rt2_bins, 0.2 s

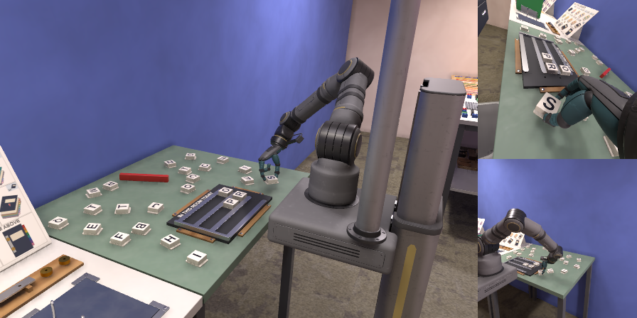R 315 -185 45, -25 23 -94, 69 73 0, 18, tips 13 17 104, 12 60 105, 6 36 57. Base. Camera -128 996 587, 40 -84 -35, -90 -44 3

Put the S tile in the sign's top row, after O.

0 161 153 133 129 129 63 244 127 121 131 127 135 131 128 128 127 128 128 128
